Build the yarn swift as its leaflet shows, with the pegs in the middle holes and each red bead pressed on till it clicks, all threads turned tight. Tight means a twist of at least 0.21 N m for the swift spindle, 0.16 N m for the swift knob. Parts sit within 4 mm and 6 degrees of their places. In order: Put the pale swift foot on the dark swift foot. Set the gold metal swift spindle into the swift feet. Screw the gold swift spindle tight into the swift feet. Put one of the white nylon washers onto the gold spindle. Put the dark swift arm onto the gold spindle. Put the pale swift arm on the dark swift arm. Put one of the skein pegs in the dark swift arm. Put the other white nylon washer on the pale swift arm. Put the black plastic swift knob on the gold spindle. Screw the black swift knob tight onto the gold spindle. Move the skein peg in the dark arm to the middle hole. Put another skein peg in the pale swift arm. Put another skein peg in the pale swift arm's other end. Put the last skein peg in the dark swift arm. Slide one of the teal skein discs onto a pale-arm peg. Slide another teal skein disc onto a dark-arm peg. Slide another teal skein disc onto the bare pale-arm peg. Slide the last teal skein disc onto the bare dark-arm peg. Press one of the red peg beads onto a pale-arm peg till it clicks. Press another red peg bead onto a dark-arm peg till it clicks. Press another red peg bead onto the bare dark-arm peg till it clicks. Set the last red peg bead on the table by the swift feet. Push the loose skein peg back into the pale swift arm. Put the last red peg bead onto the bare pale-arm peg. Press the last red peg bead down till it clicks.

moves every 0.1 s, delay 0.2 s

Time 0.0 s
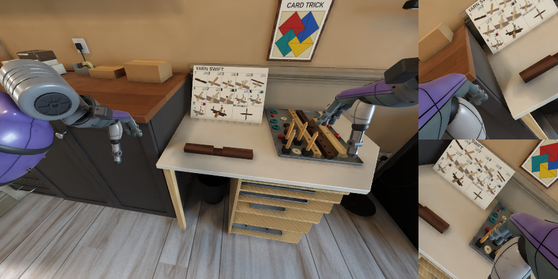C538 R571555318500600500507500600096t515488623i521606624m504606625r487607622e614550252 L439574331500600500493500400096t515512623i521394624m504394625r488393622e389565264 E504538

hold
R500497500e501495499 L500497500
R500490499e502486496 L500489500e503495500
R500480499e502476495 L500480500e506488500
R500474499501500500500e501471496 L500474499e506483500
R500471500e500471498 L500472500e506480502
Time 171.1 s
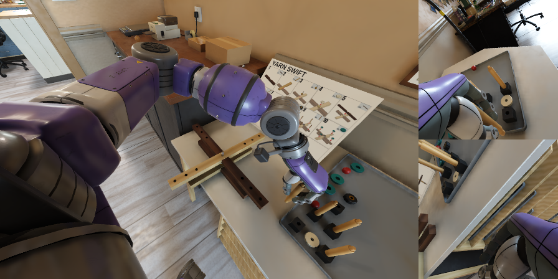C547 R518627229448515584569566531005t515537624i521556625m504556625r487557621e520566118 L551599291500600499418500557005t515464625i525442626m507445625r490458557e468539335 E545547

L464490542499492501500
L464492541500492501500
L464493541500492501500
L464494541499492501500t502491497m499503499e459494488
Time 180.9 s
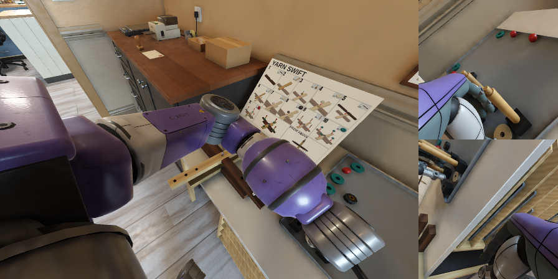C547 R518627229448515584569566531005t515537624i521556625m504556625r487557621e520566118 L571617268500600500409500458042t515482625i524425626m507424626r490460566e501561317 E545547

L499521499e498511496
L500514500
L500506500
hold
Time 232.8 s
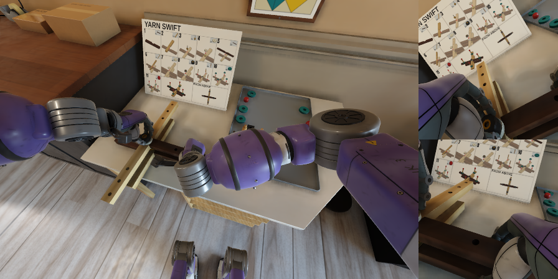C556 R475622308460591513531500595035t514522624i521572625m504572625r488568622e559562287 L445606317499600499470499404023t516472624i523435624m505433625r490458556e376535256 E507556

L499502501500536499500
L500502501500535499500e503497510
L500502502500536499500
L500502502499539500500
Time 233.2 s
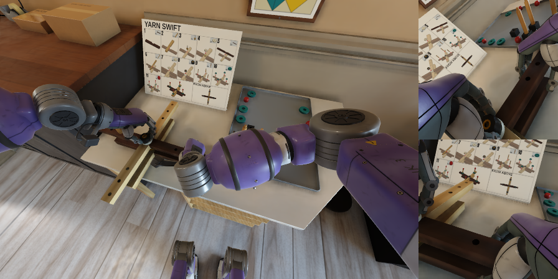C556 R475622308460591513531500595035t514522624i521572625m504572625r487568621e559562287 L444606317499600500425499434023t515472624i523434624m505433625r490457556e375534254 E507556

Rt499522494i499486497m500493498 L500502501499544499500
L501502501499549499500e518501536
L501502501500555499500
L501502501500557500500
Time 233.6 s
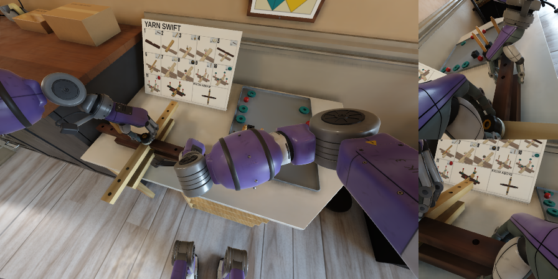C556 R475622308460591513531500595035t514522624i521572625m504572625r487568621e559562287 L444606317499600500402499483023t516472624i523434624m505434625r490457556e378533261 E507556

L502502501499559500500e532503543
L502502501499559500500t500482495i499508498m500508497
L502501501499558500500t499500500i500500501m500501500e535500536
L502501500499546500500t500501500i500499500m500499500
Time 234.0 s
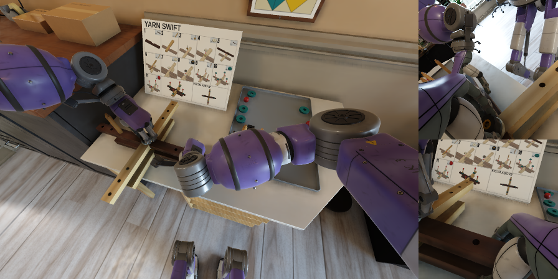C556 R475622308460591513531500595035t514522624i521572625m504572625r487568621e559562287 L444606317500600501419499558023t516473624i523435624m505434625r490457556e389534277 E507556

L502502500499525500500t500501500i500498500m500498500
Lt499501500m500498500
L501501500t499501500i500497500m500497500
Rt499521494i500487497 Lt498506499i500494500m500495500r500501504
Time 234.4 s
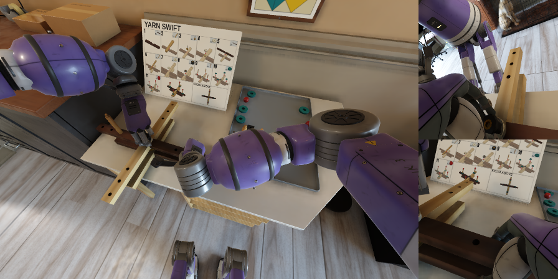C556 R475622308460591513531500595035t514522624i521572625m504572625r487568621e559562287 L444606318500600500467500594028t517476624i523433625m505433625r490457556e398535287 E507556

L501500500500495501500r500502506
L500499500500475501500i500497500m501497500r500503507
L500498500500454500500t499500500r500501506e474498476
L499498500500443499500r500500504
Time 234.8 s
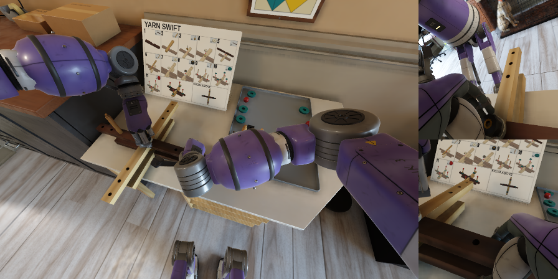C556 R475622308460591513531500595035t514522624i521572625m504572625r487568621e559562287 L444606318500600500466500594038t516480624i523427625m505428625r490459559e399535288 E507556

L500498500500442499500
L500498500500442500500r500500501e468496457
L500498500500443500500r500500501
L500499500501446499500
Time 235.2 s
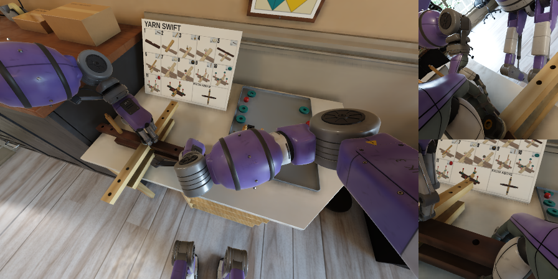C556 R475622308460591513531500595035t514522624i521572625m504572625r487568621e559562287 L444606318499600500413499548039t515481624i523427625m506427625r490460565e387535275 E507556

L500500500501450499500
L500499500501456499500
L501499500501460499500
L501499500500463499500
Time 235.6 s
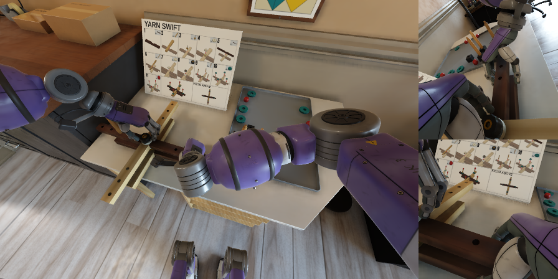C556 R475622308460591513531500595035t514522624i521572625m504572625r487568621e559562287 L444606318499600499403499475039t515481624i523427625m506427625r490460566e378533260 E507556

L501500500500465500500
L501500500500464500500
L500500500501463500500
L500500501501461500500
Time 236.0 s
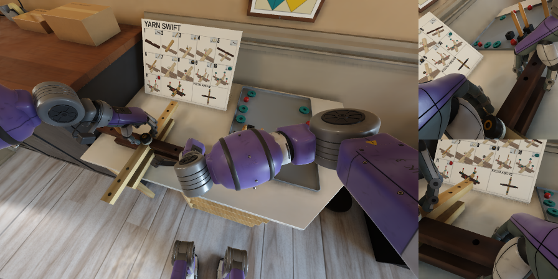C556 R475622308460591513531500595035t514522624i521572625m504572625r487568621e559562287 L444605317499600499430499429039t515481624i523427625m506427625r490460566e375533253 E507556

L500499501501454500500e509502522
L500499501501449500500
L500499502501446500500
L500501501500442500500
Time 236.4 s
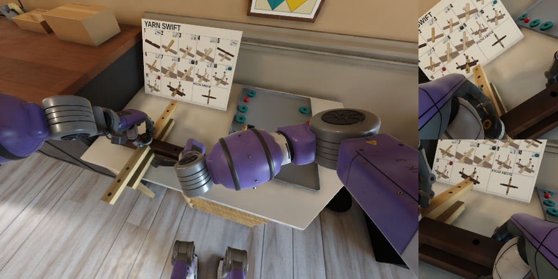C556 R475622308460591513531500595035t514522624i521572625m504572625r487568621e559562287 L445606317500600499480499402039t515481624i523427625m506427625r490460566e377535257 E507556

L500500500499442501500e537511552
L500500500499442502500t500497500i500502500m500503500
L500500500499441502500t500492500i500508500m500508500e539511541
L500501499499447501500t500489500i500511500m500511500e534507531
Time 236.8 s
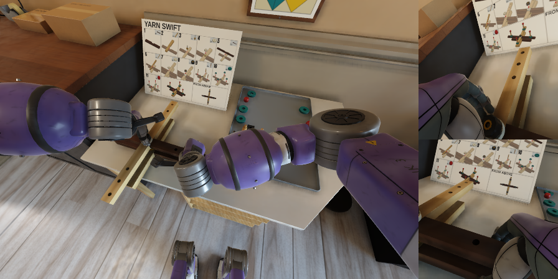C556 R475622308460591513531500595035t514522624i521572625m504572625r487568621e559562287 L444605318502600500555499416039t515481624i523427625m506427625r490460566e387539275 E507556

L501500499499467501500t500496500i500504500m500501500
L501500499499488501500t501492498i500501499m499504498r500500499
Lt503478493i499507497m499511495r500500497
L500500500499505500500t504468487i498515495m499518492e499495500
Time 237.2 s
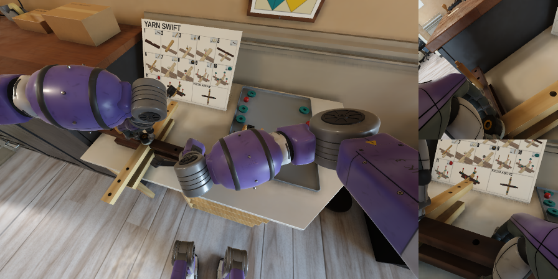C556 R475622307460591513531500595035t514522624i521572625m504572625r487568621e559562287 L444605318500600501596500471027t514475624i524434625m507432626r490460566e400542287 E507556

L499500500499522500500r500500497
L499501500500540500500t503469487i498517495m499519492r500500497e479487483
L499501500500548500500
L500502500500551500500t503468487m500518493r500500497
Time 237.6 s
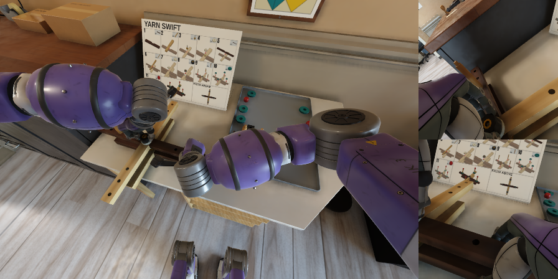C556 R475622307460591513531500595035t514522624i521572625m504572625r487568621e559562287 L444605318500600500592500461024t516472623i524434624m506432625r490460563e398540287 E507556

L500502500500551500500r500499497
L500502500500551500500
L500502500500552500500i497515495r500499497
L500502500500551499500
